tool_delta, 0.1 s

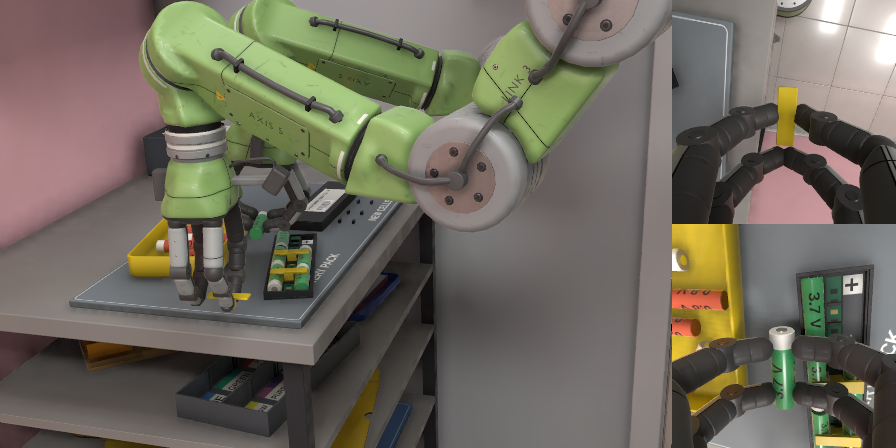R -118 371 1091, -11 99 6, 99 12 -9, 11, tips 18 -14 130, 18 13 130, -18 13 130, -18 -14 131. L -148 362 859, 1 100 0, -17 0 -99, 7, tips 18 13 146, 18 -10 146, -18 -5 146, -18 5 145. Base. Camera 425, -2 32 95, 100 5 0

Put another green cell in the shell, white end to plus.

R529542499502503492489t500507496i500487493m500488493r500513493 L500500500500500500493t500480490i501529484m500526484r500475485 B500500500
